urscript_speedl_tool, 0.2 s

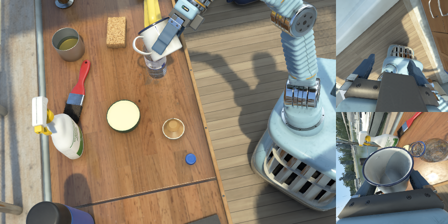R -47 683 462, -59 55 -58, 14 79 60, 83. L 569 832 -9, 0 100 0, -83 0 56, 94. Camera 919, -5 92 38, 100 5 0

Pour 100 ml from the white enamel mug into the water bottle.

speedl(in_tool([0.005, -0.006, 0.001, 0.03, -0.03, 0.05]), a=5) # right
rq_move(57) # right
speedl(in_tool([0.000, 0.000, 0.000, 0.00, 0.00, 0.00]), a=5) # left
rq_move(0) # left
